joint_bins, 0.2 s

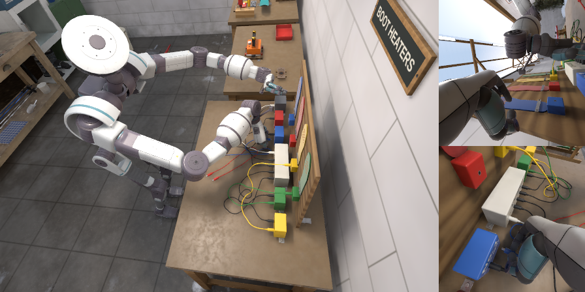R joints 95 13 -79 79 49 -98 163, 829 75 26, 32 39 -86, -1 -91 -42, 0, tips 26 43 134, 27 69 136, 9 56 78. L joints 88 50 -69 72 11 52 8, 914 217 253, 81 -59 -7, 45 68 -57, 11, tips 24 -36 133, 26 -80 136, 9 -54 93. Torso joints 445. Base. Camera 802 -835 1127, -17 60 -78, 98 14 -11

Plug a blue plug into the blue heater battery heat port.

129 126 129 123 130 129 123 0 128 128 128 128 128 128 128 128 128 128 128 128 129 128 128 128 24 128 128 128 128 128 128 128 128 128 128 128 128 128
